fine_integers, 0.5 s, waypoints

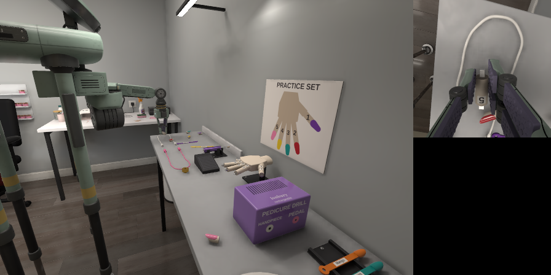R 589 272 51, 0 0 -100, 100 -4 0, 15. Base. Camera 77 -890 397, 58 76 -30, 80 -60 1
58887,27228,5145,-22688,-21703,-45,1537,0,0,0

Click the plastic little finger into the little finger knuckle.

57873,19230,13145,-29033,-11902,-61,0,-17,7,-3
